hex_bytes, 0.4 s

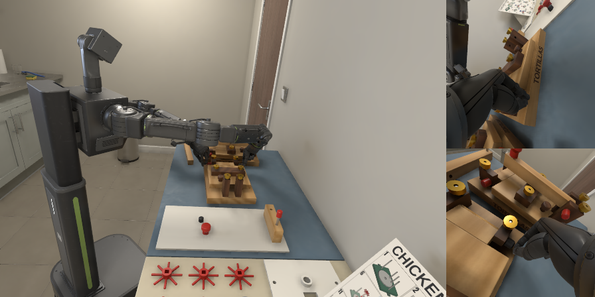R 157 563 1094, -18 95 -24, -12 22 97, 0, tips 12 34 105, 14 42 105, 5 37 58, -8 34 52, -18 33 47. L -41 565 1071, 34 94 4, -69 22 69, 0, tips 13 -34 103, 21 -40 105, 5 -40 105, -8 -34 51, -18 -34 46. Base. Camera 1469, 4 41 91, 100 -10 0

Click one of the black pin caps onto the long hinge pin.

84680A80D800800800FFF7FD7F380180380D7FD80080080080080080080480E7FD7E97F0808800800800FFF800800800800800800800800800800800800800800800800800800
